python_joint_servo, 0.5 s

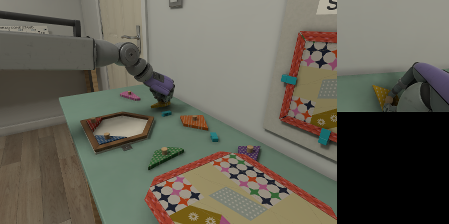R joints -20 83 210 -5 -40 51, 829 304 38, 12 46 -88, 95 -31 -4, 0, tips 14 35 122, 16 60 122, 7 33 77, -8 30 70, -17 31 62. Torso joints 596. Base. Camera 619 -396 299, 29 87 -40, 95 -32 0
arm.servo_j([-0.347, 1.450, 0.210, -0.091, -0.692, 0.888])
arm.gripper.move(0.000)
arm.move_thumb(0.014, 0.035, 0.122)
arm.move_index(0.016, 0.060, 0.122)
arm.move_middle(0.007, 0.033, 0.077)
arm.move_ring(-0.008, 0.030, 0.070)
arm.move_little(-0.017, 0.031, 0.062)
torso.move(0.596)
base.move(0.000, 0.000, 0.000)

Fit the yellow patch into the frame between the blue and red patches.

arm.servo_j([-0.374, 1.512, 0.180, -0.257, -0.794, 1.147])
arm.move_thumb(0.016, 0.040, 0.120)
arm.move_index(0.017, 0.056, 0.121)
arm.move_middle(0.007, 0.034, 0.078)
arm.move_ring(-0.009, 0.030, 0.070)
arm.move_little(-0.017, 0.031, 0.064)
